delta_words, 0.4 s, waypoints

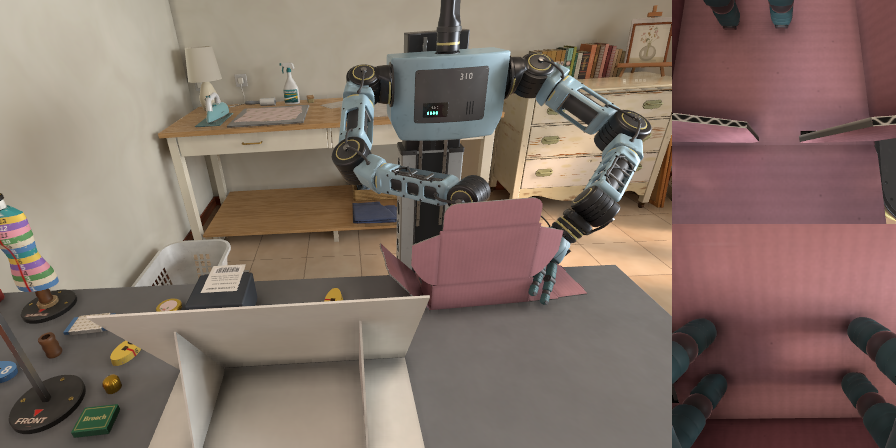R 244 556 718, 0 100 0, 100 0 5, 72, tips 19 -45 131, 19 43 131, -19 44 131, -19 -44 131. L 376 556 745, -68 73 -4, -5 1 100, 112, tips 19 95 112, 19 -93 114, -19 -95 113, -19 94 113. Base. Camera 1332, -3 47 88, 100 6 0

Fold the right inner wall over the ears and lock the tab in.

R down 10 away 1 tipaway 0 close 13t500508500i500489500m500490500r500512500 L right 1 up 1 near 7 tipright 1t500496503i500501500m500519512r500482512 B500500500
